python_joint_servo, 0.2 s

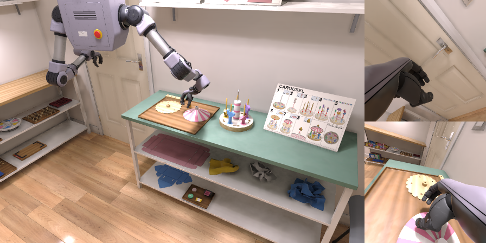R joints -20 43 87 88 -63 -65, 256 -403 88, -23 21 -95, 65 76 1, 45, tips 15 17 124, 23 77 126, 5 77 126, -11 40 66, -27 38 60. L joints -28 9 136 0 -50 0, 382 303 305, 36 12 -92, -93 13 -35, 25, tips 15 -27 124, 22 -67 125, 5 -67 125, -11 -40 66, -27 -37 59. Torso joints 730. Base. Camera -1220 -796 885, 82 23 -52, 25 -97 -4
right.servo_j([-0.344, 0.747, 1.521, 1.544, -1.099, -1.131])
right.gripper.move(0.045)
right.move_thumb(0.015, 0.017, 0.124)
right.move_index(0.023, 0.077, 0.126)
right.move_middle(0.005, 0.077, 0.126)
right.move_ring(-0.011, 0.040, 0.066)
right.move_little(-0.027, 0.038, 0.060)
left.servo_j([-0.483, 0.164, 2.369, -0.007, -0.877, -0.008])
left.gripper.move(0.025)
left.move_thumb(0.015, -0.027, 0.124)
left.move_index(0.022, -0.067, 0.125)
left.move_middle(0.005, -0.067, 0.125)
left.move_ring(-0.011, -0.040, 0.066)
left.move_little(-0.027, -0.037, 0.059)
torso.move(0.730)
base.move(0.000, 0.000, 0.000)

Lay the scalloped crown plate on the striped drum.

right.servo_j([-0.391, 0.645, 1.645, 1.357, -0.920, -0.849])
right.move_thumb(0.015, 0.016, 0.124)
left.servo_j([-0.483, 0.169, 2.369, -0.007, -0.876, -0.003])
left.move_thumb(0.015, -0.026, 0.124)
